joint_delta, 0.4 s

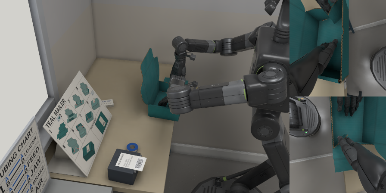R joints 39 41 -41 98 53 -111 -15, 380 -306 924, -44 -56 -70, 44 55 -71, 29, tips 55 104 74, 26 143 97, 4 154 102, -18 144 98, -40 122 85. L joints 74 11 -107 87 65 -54 30, 396 -43 844, -18 27 -94, -54 77 33, 29, tips 55 -104 74, 27 -141 100, 5 -155 100, -18 -145 97, -40 -123 85. Torso joints 385. Base. Camera 172 1255 1901, 23 -78 -59, -96 -29 1

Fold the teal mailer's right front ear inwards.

R571484387510543459591501t501500499i501501499m500500499r500499500 L494472488453553461465485t500500500i500497496m501530524r500500500l500500500 T499 B500500500
